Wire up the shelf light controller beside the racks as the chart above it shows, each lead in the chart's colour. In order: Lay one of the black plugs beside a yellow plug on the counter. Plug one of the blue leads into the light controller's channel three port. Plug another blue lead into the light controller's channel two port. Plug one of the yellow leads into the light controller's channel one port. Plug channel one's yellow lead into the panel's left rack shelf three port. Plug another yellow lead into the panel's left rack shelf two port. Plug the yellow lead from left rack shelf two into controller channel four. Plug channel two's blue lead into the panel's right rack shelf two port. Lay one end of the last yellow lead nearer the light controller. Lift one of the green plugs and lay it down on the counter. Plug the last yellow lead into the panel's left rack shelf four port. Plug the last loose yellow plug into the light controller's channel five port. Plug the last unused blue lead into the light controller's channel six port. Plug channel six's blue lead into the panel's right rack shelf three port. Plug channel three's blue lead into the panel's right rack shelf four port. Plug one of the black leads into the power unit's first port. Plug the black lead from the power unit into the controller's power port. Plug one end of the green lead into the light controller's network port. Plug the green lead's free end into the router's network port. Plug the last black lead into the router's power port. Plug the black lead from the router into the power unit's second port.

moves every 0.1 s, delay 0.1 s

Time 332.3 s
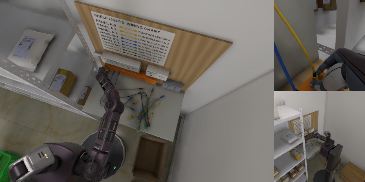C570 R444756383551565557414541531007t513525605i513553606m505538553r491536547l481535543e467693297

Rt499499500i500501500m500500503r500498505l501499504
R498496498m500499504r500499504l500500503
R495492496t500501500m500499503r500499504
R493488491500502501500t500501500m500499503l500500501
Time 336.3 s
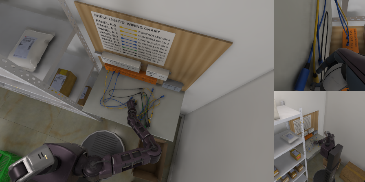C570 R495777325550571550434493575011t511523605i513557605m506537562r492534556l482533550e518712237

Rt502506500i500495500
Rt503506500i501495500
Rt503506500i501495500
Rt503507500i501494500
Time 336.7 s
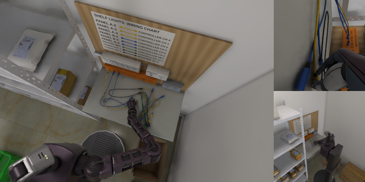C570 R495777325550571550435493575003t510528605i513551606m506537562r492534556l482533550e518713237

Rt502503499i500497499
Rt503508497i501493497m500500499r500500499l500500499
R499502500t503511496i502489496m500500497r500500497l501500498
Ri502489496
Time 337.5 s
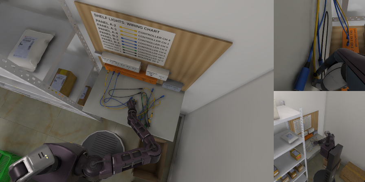C570 R495777325550571550435493575001t511530605i513550605m506537558r492534552l483533547e518713237

Rt502505499i501495499r500500498
Rr500501498
Rm500500501r500501499l500501500
R499499500t500506498
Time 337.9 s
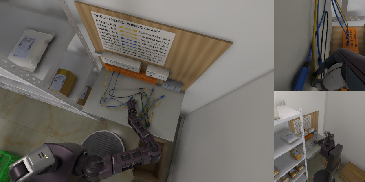C570 R495777325550571550435493575001t512529605i514550606m506537555r492534550l482533545e518712237

R499497500
R498493500
R493484504499496498500
R487474510497492496500
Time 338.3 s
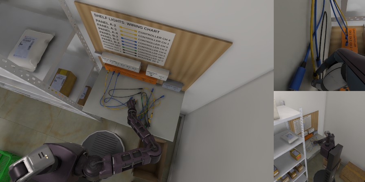C570 R495775325550571550434493575001t511530605i514550606m506537557r492534550l482534545e518712237

R478465518496490495500
R470459524496490496500e497466531
R466459528497490496500t502506499i501493498e492465537
R464459530497491496500i500494498
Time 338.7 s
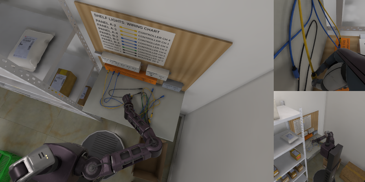C570 R486761333547570553425500566000t511530604i514550606m506537557r492534550l482534545e519702244

R464461531497492496500t501505499r500500501
R464462532497493497500i500495498
R464464533497493497500
R463463535497492497500
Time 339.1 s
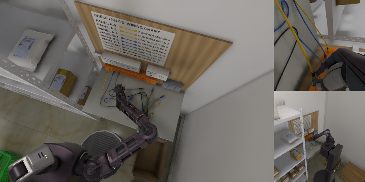C570 R472746346544570555418507557000t511530605i513549605m506537557r492534551l482534545e513688260

R465465536497492497500e463457535
R466466537497491496500e457456533
R469467540497491496500t501506498i501494498e456467530
R472469541496490495500t501507498i501493498r500501499e463489527
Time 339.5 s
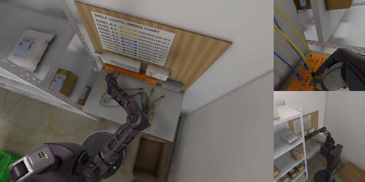C570 R459733361541571557412514546000t511530605i513549605m506537557r492534551l482534545e498672275

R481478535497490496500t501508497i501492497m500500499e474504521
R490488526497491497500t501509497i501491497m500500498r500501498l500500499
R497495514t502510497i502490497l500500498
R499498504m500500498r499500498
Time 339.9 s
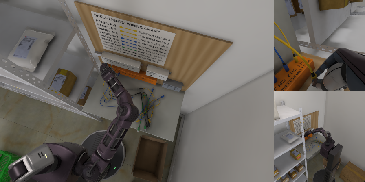C570 R453725375538572559408520535000t511530604i513549605m506537556r492535549l482534545e487670285

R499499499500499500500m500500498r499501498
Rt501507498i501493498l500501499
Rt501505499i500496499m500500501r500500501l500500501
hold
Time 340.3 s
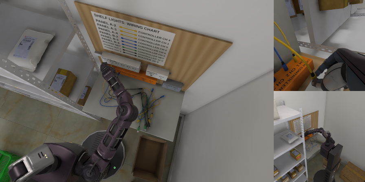C570 R453725375537572559408520533000t511532604i514547605m506537554r491536548l482535543e486672285

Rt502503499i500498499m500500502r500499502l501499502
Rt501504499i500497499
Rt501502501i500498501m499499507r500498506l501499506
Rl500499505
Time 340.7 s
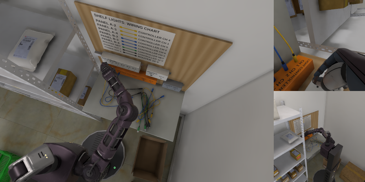C570 R453725375537572559408520533000t512535604i514545605m506537556r491535550l482534545e486672285

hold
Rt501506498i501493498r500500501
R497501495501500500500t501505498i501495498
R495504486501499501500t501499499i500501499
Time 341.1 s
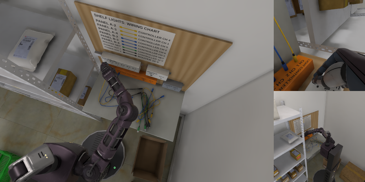C570 R453725375537572559408520533000t512535605i514544606m505536562r491533555l482533550e486672285

R493512474502499503500t501493500i499508500r500500501
R492524462502499504500t501492500i498513501
R490534456502498505500i499508500
R490540456502498505500
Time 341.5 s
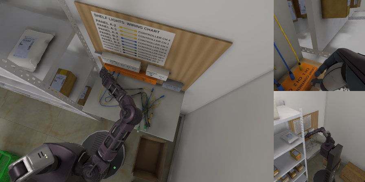C570 R450732364534571562407516533003t513528605i513551606m505536562r491533556l482533550e491670281

R492542460502499505500
R494545462503499505500
R496546467503498505500
R496550471503498505500
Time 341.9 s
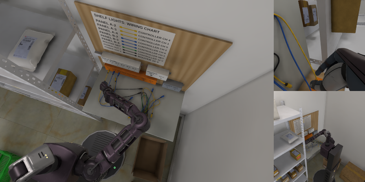C570 R447749348527571565405508531005t513526605i513552606m505536562r491533556l482533550e502686274

R498546480503498504500
R500536490502499504500
R500522498501499503500
R500510500
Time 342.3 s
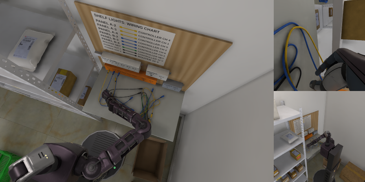C570 R447765342521571567404501530005t513526605i513552606m505536562r491533556l482533550e506706267

R499502500
hold
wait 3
R498499501
hold
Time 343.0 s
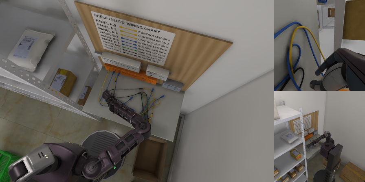C570 R447767342521571567404500529005t513526605i513552606m505536562r491533556l482533550e506708267

hold
hold
R502506505501500500500
R505513510
R507517511
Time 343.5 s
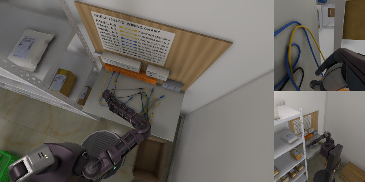C570 R447767343521571568404500529005t513526605i513552606m505536562r491533556l482533550e506709267

R507516507
R509511501
R510507497
R508506497
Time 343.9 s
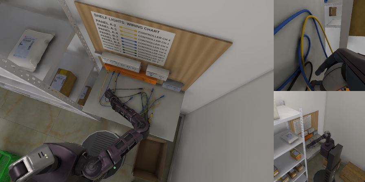C570 R450773346521570568404500529005t513526605i513552606m505536562r491533556l482533550e505712267

R503508498
R500507499
R499506499
hold
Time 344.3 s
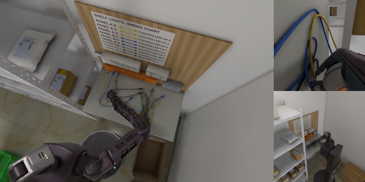C570 R453776345521570568404500529005t513526605i513552606m505536562r491533556l482533550e505714266

hold
hold
Rt500506500i501494500
hold
Rt500506500i500493500
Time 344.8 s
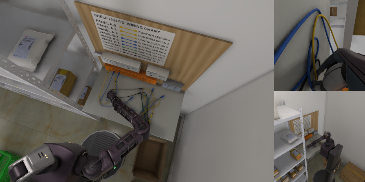C570 R453777345521570568404500529004t512527605i513551606m505536562r491533556l482533550e505714266

Rt501506500i501493499
Rt500506500i501493499
Rt500507500i501493498
Rt500508499
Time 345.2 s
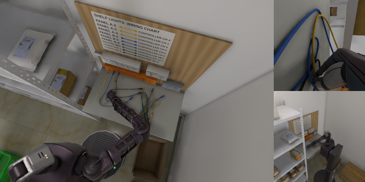C570 R453777345521570568404500529000t513532605i514545606m505536562r491533556l482533550e505714266

Rt500507498r500500499
Rt501513496i502486495m500500498r500500498l500500498
Rt502515495i503484494m501500497r500500497l501500498
Rt501515495i503484494
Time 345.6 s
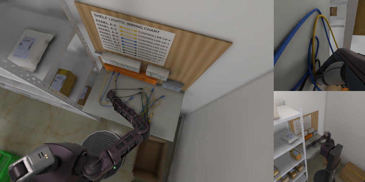C570 R453777345521570568404500529000t512534606i513546606m505536562r491533555l482533550e505714266

Rm500500497r500500498l501501498
Rm500500497r500500498
R499500500r500500498l500500498
R497494500m500500497r500500498l500500498
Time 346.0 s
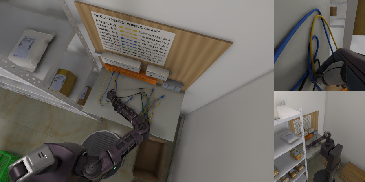C570 R453777345521570568404500529000t513535606i515546606m505536558r492533552l483534547e505714266

R496486501r500500498
R494473503t500513496i501486495m500500498r500500498l500500498
R493463504t500510497i501489496m500501499r500501498l500501498
R492457505t500509497i501490496m500501500r500501500l500501500
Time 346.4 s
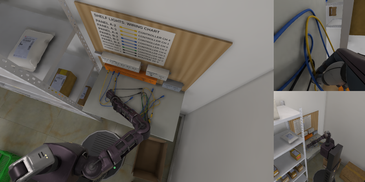C570 R452772346521570568404500529000t513535606i515546606m505536555r492533550l482534545e506711267

R493460505m500500501r500502501l500500501
R495473504m500500502r500501501
hold
Rr500500501
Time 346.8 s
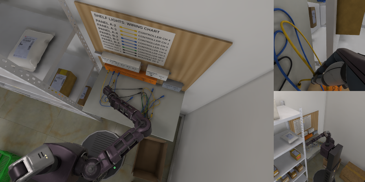C570 R450757348521570568404500529000t513534606i515545606m505537555r492535550l482534545e506699269

Rm500500501l501500501
hold
hold
hold
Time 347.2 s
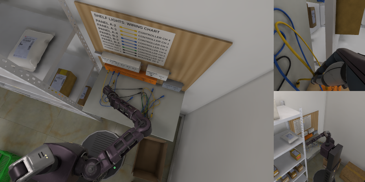C570 R450757348521570568404500529000t513534606i515544606m505537557r492535551l482534546e506699270

hold
hold
hold
hold
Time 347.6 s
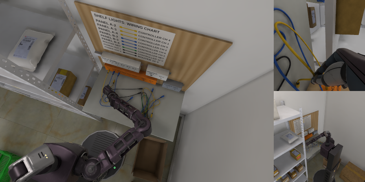C570 R450757348521570568404500529000t513534606i515545606m505537557r492535551l482534546e506699270

hold
hold
hold
hold
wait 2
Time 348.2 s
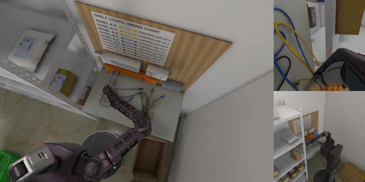C570 R450757348521570568404500529000t513534606i515545606m505537557r492535551l482534546e506699270

hold
hold
hold
hold
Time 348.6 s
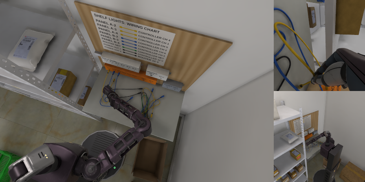C570 R450757348521570568404500529000t513534606i515545606m505537557r492535551l482534546e506699270

hold
hold
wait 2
R498483501e500481502
R497466502
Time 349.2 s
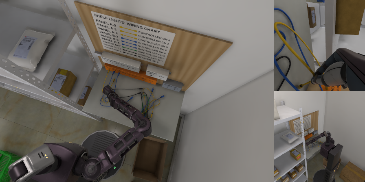C570 R450757348521570568404500529000t513534606i515545606m505537557r492535551l482534546e506699270

R496456502
R497456501
R498455501
R499456501
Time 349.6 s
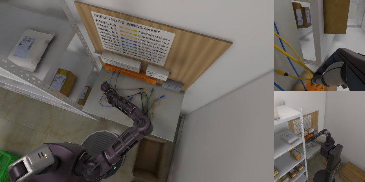C570 R449740349521570568404500529000t513534606i515545606m505537557r492535551l482534546e506685270

R499456501500502500500
R500458500500504500500
R508462496500507500500
R518469491500509500500
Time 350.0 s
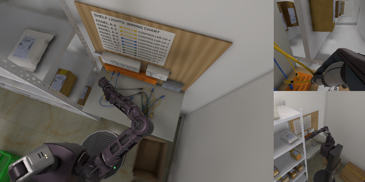C570 R450723349523570567405500532000t513534606i515545606m505537557r492535551l482534546e504669268

R529483487500510500500
R535497484500509500500
R537505483500509500500e518506473
R535507484500509499500
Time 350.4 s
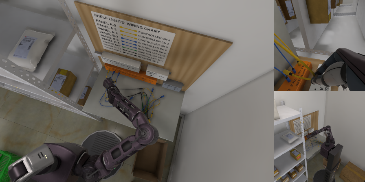C570 R462718344531570564410499544000t513534606i515545606m505537557r492535551l482534546e508665259

R527506487500508499500
R517504491499505500500
R509502495
R503500498500501500500
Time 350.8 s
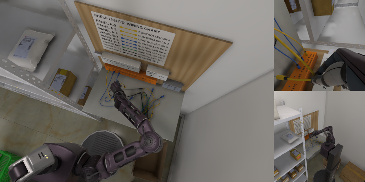C570 R472720339537571561415500552000t513534606i515545606m505537557r492535551l482534546e513668251

hold
hold
hold
hold
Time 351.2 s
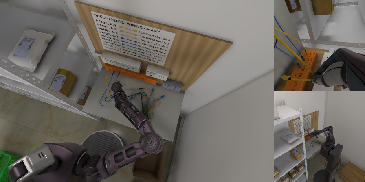C570 R473720339537570560415500553000t513534606i515545606m505537557r492535551l482534546e514668249

hold
hold
hold
hold
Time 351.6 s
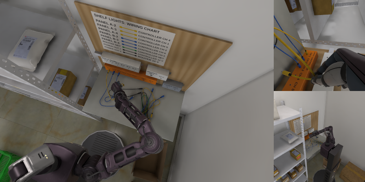C570 R473720339537570560415500553000t513534606i515545606m505537557r492535551l482534546e514668250

hold
hold
hold
hold
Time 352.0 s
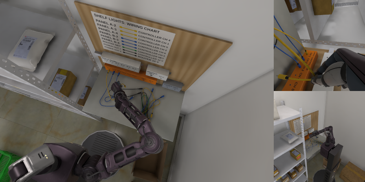C570 R473720339537570561415500553000t513534606i515545606m505537557r492535551l482534546e514668250

hold
hold
hold
hold
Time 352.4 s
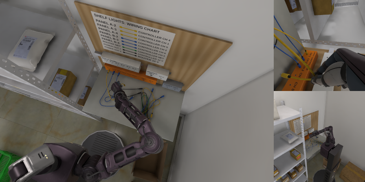C570 R473720339537570561415500553000t513534606i515545606m505537557r492535551l482534546e514668250

hold
hold
hold
hold
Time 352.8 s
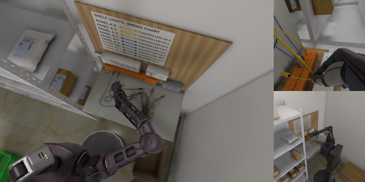C570 R473720339537570561415500553000t513534606i515545606m505537557r492535551l482534546e514668250

hold
hold
hold
hold
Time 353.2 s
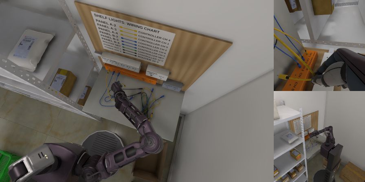C570 R473720339537570561415500553000t513534606i515545606m505537557r492535551l482534546e514668250

hold
hold
hold
hold
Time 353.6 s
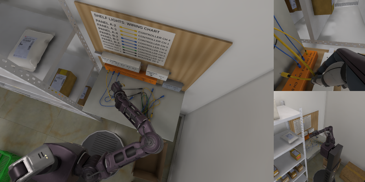C570 R473720339537570561415500553000t513534606i515545606m505537557r492535551l482534546e514668250

hold
hold
hold
hold
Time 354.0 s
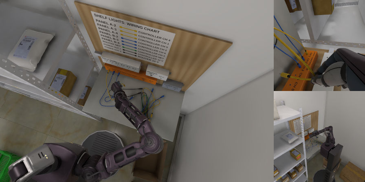C570 R473720339537570561415500553000t513534606i515545606m505537557r492535551l482534546e514668250

hold
hold
hold
hold
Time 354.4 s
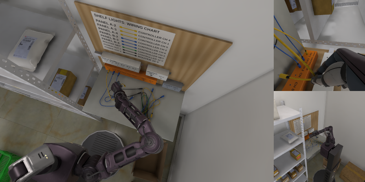C570 R473720339537570561415500553000t513534606i515545606m505537557r492535551l482534546e514668250

hold
hold
hold
hold
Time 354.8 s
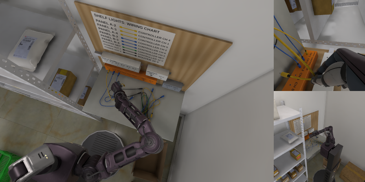C570 R473720339537570561415500553000t513534606i515545606m505537557r492535551l482534546e514668250

hold
hold
hold
hold
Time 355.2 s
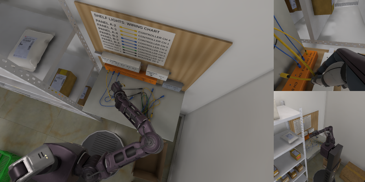C570 R473720339537570561415500553000t513534606i515545606m505537557r492535551l482534546e514668250

hold
hold
hold
hold
